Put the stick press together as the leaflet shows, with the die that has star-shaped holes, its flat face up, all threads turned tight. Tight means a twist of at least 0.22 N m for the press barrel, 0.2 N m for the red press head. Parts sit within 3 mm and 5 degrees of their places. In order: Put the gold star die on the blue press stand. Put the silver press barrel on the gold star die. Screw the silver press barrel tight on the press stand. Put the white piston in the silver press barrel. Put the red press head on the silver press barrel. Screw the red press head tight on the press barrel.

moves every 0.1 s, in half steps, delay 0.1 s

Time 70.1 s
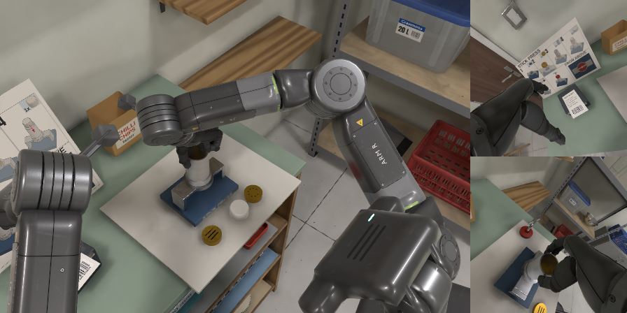C549 R481674403500600500564500576045t515516624i525576626m507577625r490541558l478541553e544619394 L431639335500600500588500452096t515512623i521394624m504394625r487393622l472396602e459628253

R501498496500584500500e446490434
R501496496499562502500e459490445
R501498496499536502500r499502499
hold
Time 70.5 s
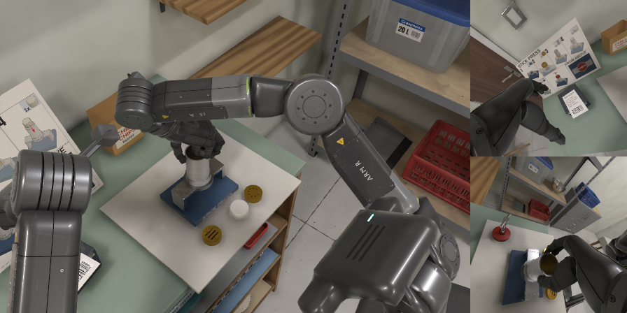C549 R481674403500600500594500534045t516516624i525576626m507576626r490542556l478542551e534617383 L431639335500600500588500452096t515512623i521394624m504394625r487393622l472396602e459628253

R501498496
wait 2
Rt500508499i499495499m500495499
R501498496500496500500t500501500i500499500m500499500
Rt500499500i500501500m500501500
R501498496500492500500t500498500i500501500m500502500
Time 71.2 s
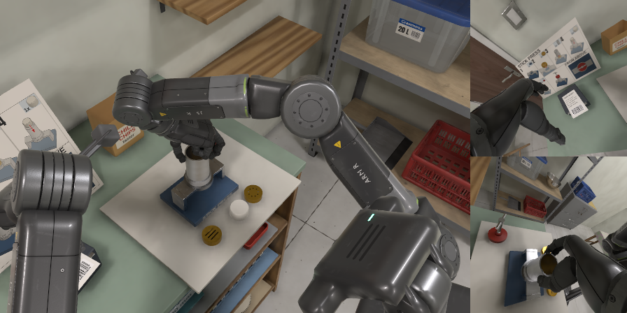C549 R481674403500600500595500531046t516516624i525576626m507577626r489543556l478542551e533617381 L431639335500600500588500452096t515512623i521394624m504394625r487393622l472396602e459628253

R501498496498470499500t499498500i500502500m500502500e512500514
R501498498497442501500t500497500i500502500m500502500e530496531
R502498501499412502500t499496500i499506500m500505500r500499502l500499501
R502498501499390502500i498505500r500498506l501498505
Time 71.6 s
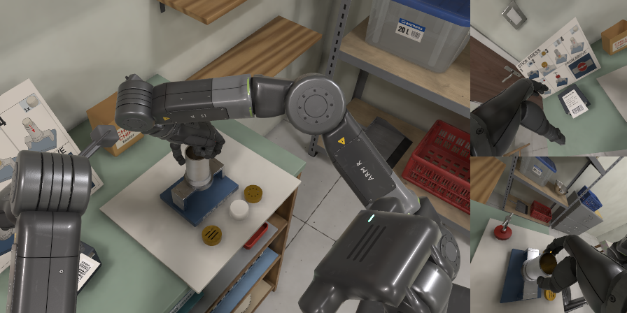C549 R481674402501600500588500547051t516513624i525579626m507580626r489543556l478542551e535617383 L431639334500600500588500452096t515512623i521394624m504394625r487393622l472396602e459628253

R503498499500378500500m500502500r500498504l500499504
R503498499500374500500t499500500i499500500r501497504l501498504e586500564
R501498498500376500500r500499505l501499504e588532586
R501498498499378502500l501499504e590550591
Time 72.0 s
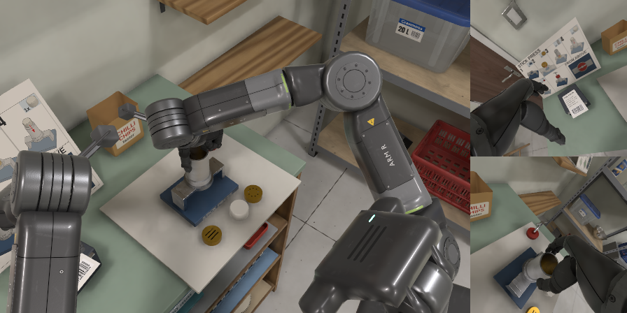C549 R481674402501600500530500595058t515510624i524584626m507583626r490541560l478540555e550613392 L431639334500600500588500452096t515512623i521394624m504394625r487393622l472396602e459628253

R503498499499376502500e593566589
R503498499499376502500r500500502
R503498499500376500500l500500501
R503498499500376500500
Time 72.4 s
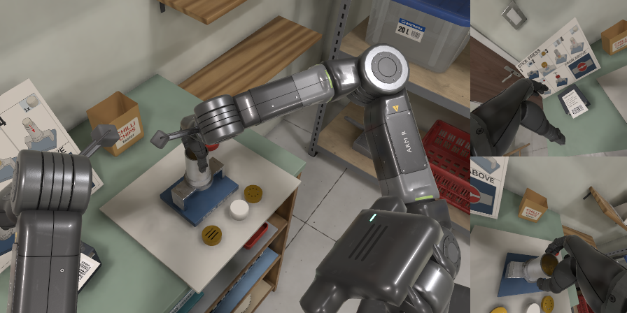C549 R481674402500600499452501588057t515511624i524583626m507583626r490540565l479539559e568624408 L431639335500600500588500452096t515512623i521394624m504394625r487393622l472396602e459628253

R502498501500384500500
R502498501499396502500
R500498500499418502500e520534515
R501498498497438501500
